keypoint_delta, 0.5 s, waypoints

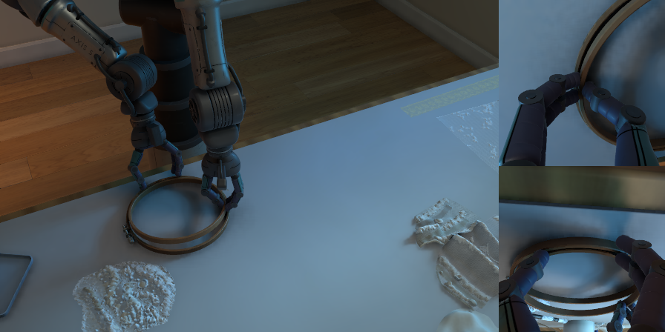R -148 607 640, 17 94 -29, 82 3 58, 50, tips 0 -31 96, 8 30 97, -8 31 97. L -37 598 572, 4 99 -11, -100 4 0, 0, tips 0 5 95, 8 -5 96, -8 -5 96. Camera 625, 0 67 74, 100 0 0

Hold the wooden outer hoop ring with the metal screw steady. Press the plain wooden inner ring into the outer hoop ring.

R500502500505501503497500498t500501499i500501500m500499500 L503506492494501515494503515t500485491i500511494m500511494
